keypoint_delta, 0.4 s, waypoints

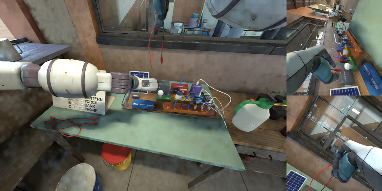R 70 54 524, 8 85 52, 11 -53 84, 0, tips 24 48 134, 28 64 136, 9 56 79. L 44 387 516, 12 65 75, -98 19 0, 11, tips 21 -36 153, 23 -80 155, 9 -54 93. Base. Camera 585, 0 66 75, 100 0 0

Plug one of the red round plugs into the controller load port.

R500500500t501506496i501495497m500499501 L500500500510498500490502500t500492500i500506500m500500500 B500500500
